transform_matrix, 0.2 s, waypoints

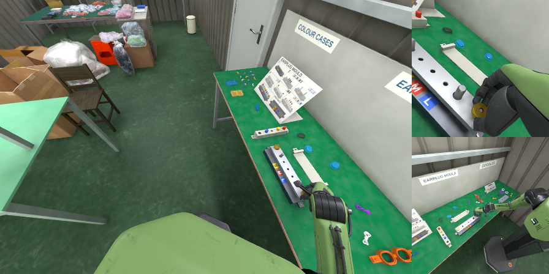R 416 -304 76, 9 5 -99, 78 -62 4, 21, tips 9 29 123, 25 62 125, 7 67 125, -10 41 57. Base. Camera 118 29 691, 54 23 -81, 39 -92 0
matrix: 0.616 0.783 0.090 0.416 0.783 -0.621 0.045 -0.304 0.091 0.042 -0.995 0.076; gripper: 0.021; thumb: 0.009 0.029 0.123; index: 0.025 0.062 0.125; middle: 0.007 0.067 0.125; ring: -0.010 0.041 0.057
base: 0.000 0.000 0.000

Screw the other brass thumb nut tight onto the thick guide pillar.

matrix: 0.704 0.685 0.190 0.415 0.674 -0.728 0.128 -0.306 0.226 0.038 -0.973 0.075; gripper: 0.005; thumb: 0.022 0.058 0.113; index: 0.022 0.052 0.121; middle: 0.006 0.049 0.118; ring: -0.011 0.042 0.056
